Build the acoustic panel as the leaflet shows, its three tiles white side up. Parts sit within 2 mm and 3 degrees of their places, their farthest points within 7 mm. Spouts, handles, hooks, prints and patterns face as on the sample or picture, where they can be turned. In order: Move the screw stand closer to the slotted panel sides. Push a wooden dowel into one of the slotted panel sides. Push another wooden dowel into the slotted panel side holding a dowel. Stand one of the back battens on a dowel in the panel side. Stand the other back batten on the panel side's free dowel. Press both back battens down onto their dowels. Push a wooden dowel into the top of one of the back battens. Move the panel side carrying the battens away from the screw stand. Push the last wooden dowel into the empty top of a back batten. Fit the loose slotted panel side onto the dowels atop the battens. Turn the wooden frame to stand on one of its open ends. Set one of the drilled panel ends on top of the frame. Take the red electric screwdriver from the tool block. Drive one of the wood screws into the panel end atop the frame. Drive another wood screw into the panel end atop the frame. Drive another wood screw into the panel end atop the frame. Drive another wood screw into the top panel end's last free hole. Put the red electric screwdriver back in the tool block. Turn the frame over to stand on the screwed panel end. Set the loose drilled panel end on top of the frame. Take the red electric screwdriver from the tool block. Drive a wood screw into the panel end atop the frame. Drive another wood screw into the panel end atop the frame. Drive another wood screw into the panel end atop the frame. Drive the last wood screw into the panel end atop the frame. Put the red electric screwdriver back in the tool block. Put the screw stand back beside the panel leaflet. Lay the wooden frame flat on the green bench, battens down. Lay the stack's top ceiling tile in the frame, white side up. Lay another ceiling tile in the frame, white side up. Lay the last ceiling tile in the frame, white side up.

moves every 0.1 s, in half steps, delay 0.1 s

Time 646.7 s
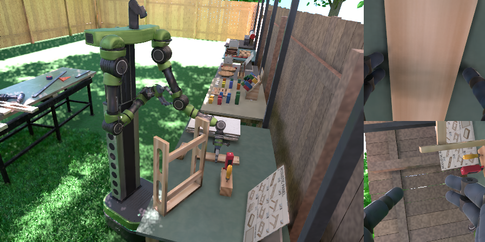C528 R489649608572513432491599510055t500463645i512535646m488536647e402689581 L581769625500600500483500401104t500561646i512440647m488440647e509680669

hold
hold
hold
Lt500496500i500504500m500504500
Lt500489500i500512500m500512500
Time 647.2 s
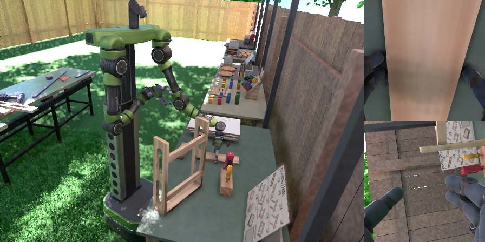C528 R489649608572513432491599510055t500463645i512535646m488536647e402689581 L581770625500600500483500401103t500560646i512440647m488441647e509680669

Lt500489500i500512500m500512500
Lt500496500i500504500m500504500
Lt500481499i500514500m500514500
Lt500463494i500528498m500528498
Lt500451487i500539494m500539494
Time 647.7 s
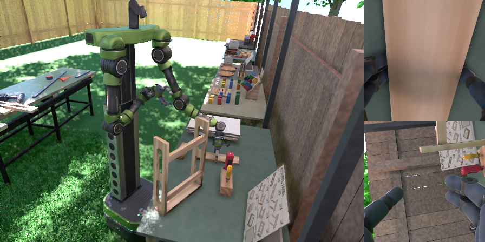C528 R489649608572513432491599510055t500463645i512535646m488536647e402689581 L581770625500600500483500401084t500550646i512450647m488450647e509680669

Lt500455489i500537495m500537495
Lt500457489i500537494m500538494
Lt500463493i500533496m500534496
Lt500466494i500530497m500531497
Lt500469495i500528497m500528497
Lt500471496i500527498m500527498
L498494499t500472497i500525498m500525498
R498500499502500501500 L498478499t500473497
R498498499504500502500 L498456499i500524498
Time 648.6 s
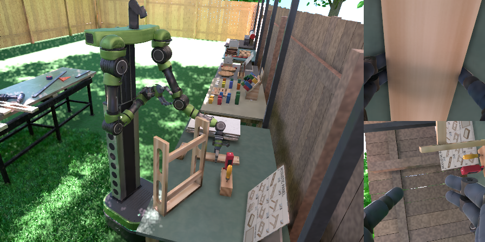C528 R490649608572513432491599510055t500463645i512535646m488536647e402689581 L581769625500600500483500401083t500549645i512449647m488449646e508680669

R499498497508500501500 L501434498501502498500
R500496496508502501500 L502416496502508494500
R501496492510502502500 L505402489505518489500
R505496487511504505500 L509396484506530481500
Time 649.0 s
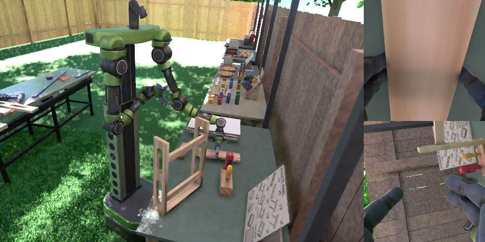C528 R490649608571517432490599514055t500463645i512535646m488536647e403689582 L582759624503600500480501402083t500549645i512449647m488449646e505682670

R508494482513504505500 L512398477507538477500
R512494477514506508500 L513404475507542473500
R516492472516506509500 L511410472508544471500
R517492468516508509500 L511418474508544471500
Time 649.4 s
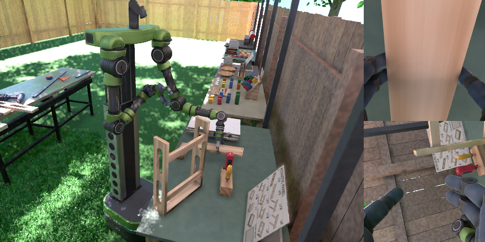C528 R492648605569524432487597521055t500463645i512535646m488536647e404689585 L584744621516599502461508408083t500549645i512449647m488449646e502683669

R519490465516508509500 L509422473508544471500
R520490461516508509500 L509426473508544471500
R521490459515508511500 L507428473508544471500
R522490457515510511500 L506430474508544471500
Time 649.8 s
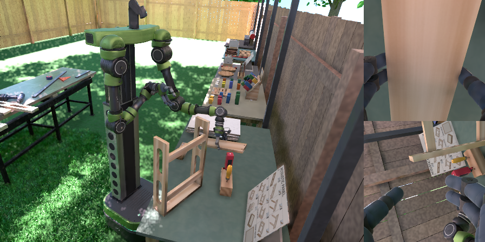C528 R496647598564535431482594531055t500463645i512535646m488536647e406690588 L586732616533594500442521422083t500549645i512449647m488449646e501683668

R523490455513510510500 L504432474508544469500
R524490453513510510500 L506434474508544469500
R522488451513510510500 L504436474508544469500
R521488448515510511500 L504436474508544471500
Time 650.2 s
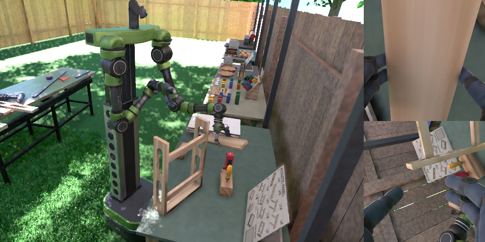C528 R499646592559542431479591537055t500463645i512535646m488536647e410690592 L588723613546589496431532436083t500549645i512449647m488450646e499683667

R521488448515510511500 L503438473506542470500
R521490448513510510500 L503438473506544470500
R520490446513510510500 L501440472507544468500
R518490445513510510500 L500442474507544468500
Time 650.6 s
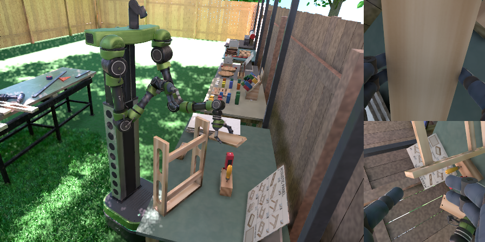C528 R503645584552550431477586545055t500463645i512535646m488536647e416689595 L589714608557581487424546454083t500549645i512450647m488450646e498684666

R518488445514510508500 L500442474507542468500
R517490444514510508500 L500444474506542470500
R517490444514508508500 L498446473506544470500
R515490443513508510500 L498446473506544470500
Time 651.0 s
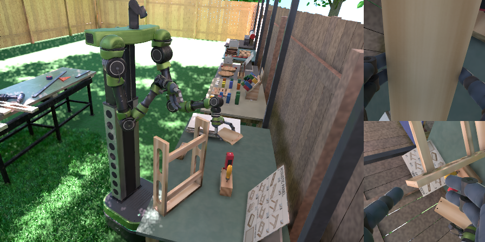C528 R506644576546558433475581553055t500463645i512535646m488536647e422689597 L590706604565572475424559473083t500549645i512450647m488450646e497684666

R513490443511508509500 L496446472505544467500
R513490443511508509500 L495446474505544467500
R511490442512508507500 L495448474504544469500
R510490444512508507500 L495448474506544470500
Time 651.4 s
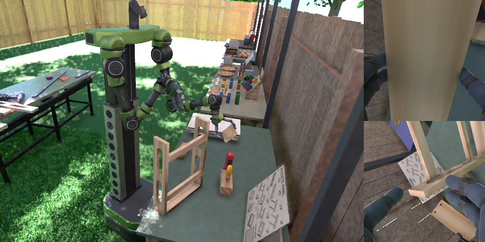C528 R509642566540565435473576560055t500463645i512535646m488536647e429687598 L590697599569560459432573494083t500550645i512450646m488450646e496684666

R508490443512508507500 L496448472506544470500
R507492442512508507500 L494448472504544469500
R505492440512506507500 L494450474504544469500
R503492441513506505500 L492450473504544469500i500523498m500523498
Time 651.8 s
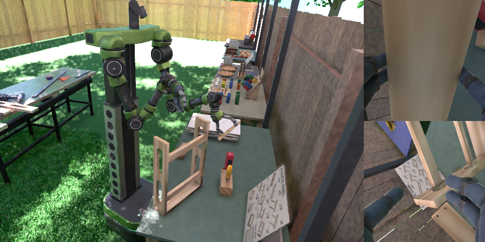C528 R510642558535570438473571565055t500463645i512535646m488536647e436686596 L589691595567552447443582508083t500550645i512450646m488450646e496684666

R501492440513506505500 L492452473504544469500
R501492440513506505500 L492450473504544469500
R498494441513506505500 L492452473504544469500
R497494440513506505500 L490454472503546471500
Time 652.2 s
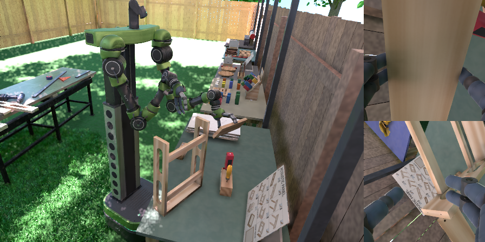C528 R511641549531575442473566570055t500463645i512535646m488536647e443683592 L588684591560543433460589522083t500550645i512450646m488450646e497684666

R494494441511504505500 L490454472503546471500
R492494440512504503500 L488452471503546471500
R490494440512504503500 L488452471503546471500
R489494443512504503500 L487456473505542472500t500474498i500522499m500522499
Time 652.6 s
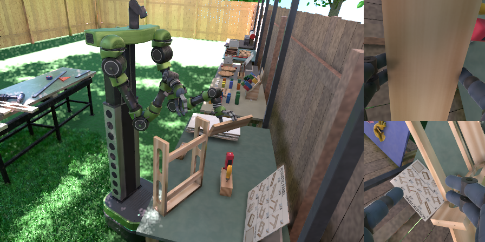C528 R510640540528579446473560575055t500463645i512535646m488536647e447682588 L587677586549536421480593531083t500550645i512450646m488450646e499683665

R489496459 L491468481504532480500
R491496475 L494480489
Lt500472497i500523498m500523498
L496494500499502497500t500470496m500524498
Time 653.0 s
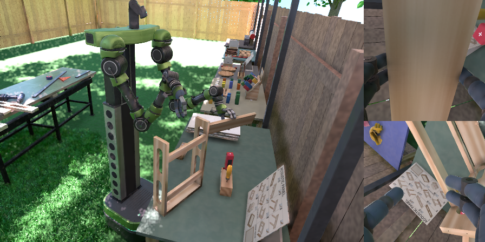C528 R509640535526582449473557578055t500463645i512535646m488536647e449680584 L586673583540534415493594534083t500550645i512450646m488450646e501682664

hold
hold
R497498501
R496498498 L496494498501502498500t500471497m500523498
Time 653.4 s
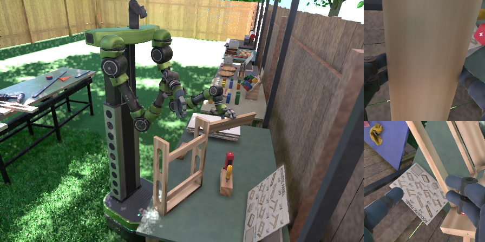C528 R509640535526582449474557578055t500463645i512535646m488536647e449680584 L586673583540534415493594534083t500550645i512450646m488450646e501682664

R493498484504500500500 L495484491501514492500
R488498467508502501500 L491472481502528484500
R483498452511502500500 L487464475505538478500
R480498444511502500500 L484460470504544474500
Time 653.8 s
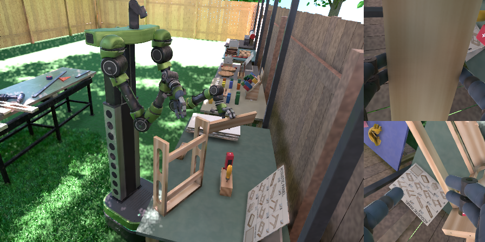C528 R508640531526583451474555579055t500463645i512535646m488536647e450680582 L585670581533532411502594535083t500550645i512450646m488450646e503681663

R478498443512502498500 L482458469504546474500
R473498445513500499500 L482458469504546474500
R470498447513500499500 L481456468507546473500
R467496448512500498500 L481458468507546473500
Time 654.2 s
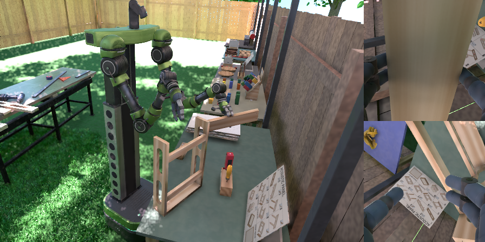C528 R505640523526586457474549583055t500463645i512535646m488536647e451678575 L582664576516532406524591535083t500550645i512450646m488450646e508678660

R467498450512500496500 L477458467507546473500
R465498449510500496500 L477460467506546474500
R464500451510498496500 L475458466506546474500
R462500452510498496500 L475460466508546475500
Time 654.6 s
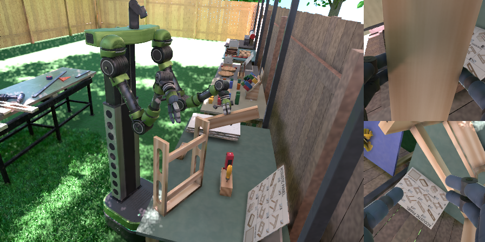C528 R500640515527588462475545586055t500463645i512535646m488536647e450677568 L579659571497534406544585530083t500550645i512450646m488450646e513674656

R458502455511498494500 L473460465509546473500
R456502456511498494500 L471460464509546473500
R455502458511498494500 L470462464509546473500
R452502459511498494500 L467462465511546474500
